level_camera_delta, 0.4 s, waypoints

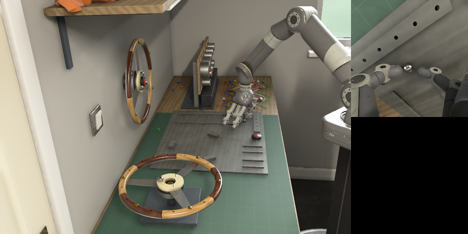R 310 861 1733, -3 100 -2, -72 -3 -69, 27, tips 0 -26 158, 30 125 157, 0 24 160, -30 125 157. Base. Camera 879, -2 43 90, 100 6 0

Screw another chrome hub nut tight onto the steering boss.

R500500500500500500487t500506500i500500500m500493500r500499500 B500500500
